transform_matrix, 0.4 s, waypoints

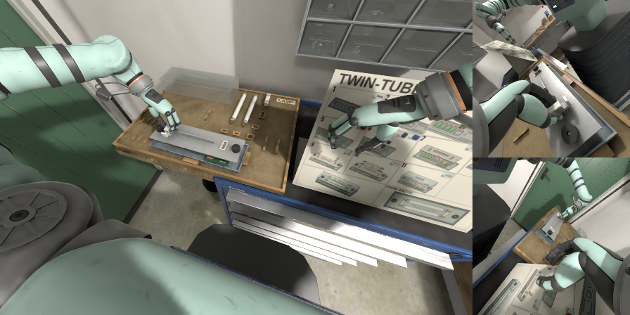R 359 -124 1144, 0 0 -100, 10 100 0, 32, tips 12 17 104, 20 62 105, 5 62 105. L 369 338 1049, -10 2 -99, 3 100 1, 8, tips 13 -28 105, 20 -49 105, 6 -49 105. Base. Head 18 52. Camera 105 24 1403, 52 19 -83, 31 -95 -3
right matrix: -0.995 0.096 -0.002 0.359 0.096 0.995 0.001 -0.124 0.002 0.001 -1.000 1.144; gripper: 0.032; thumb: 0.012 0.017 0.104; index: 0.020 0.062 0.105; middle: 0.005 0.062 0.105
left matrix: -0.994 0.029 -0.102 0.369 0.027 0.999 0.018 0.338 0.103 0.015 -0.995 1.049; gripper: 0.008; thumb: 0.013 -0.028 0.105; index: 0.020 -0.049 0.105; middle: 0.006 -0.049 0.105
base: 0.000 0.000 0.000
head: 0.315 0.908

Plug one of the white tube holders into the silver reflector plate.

right matrix: -0.995 0.096 -0.002 0.359 0.096 0.995 0.002 -0.124 0.002 0.002 -1.000 1.144; gripper: 0.033; thumb: 0.013 0.017 0.104; middle: 0.005 0.061 0.105
left matrix: -0.994 0.029 -0.102 0.369 0.027 0.999 0.018 0.338 0.102 0.015 -0.995 1.044; gripper: 0.000; thumb: 0.015 -0.049 0.096; index: 0.018 -0.040 0.102; middle: 0.005 -0.039 0.100
head: 0.314 0.908
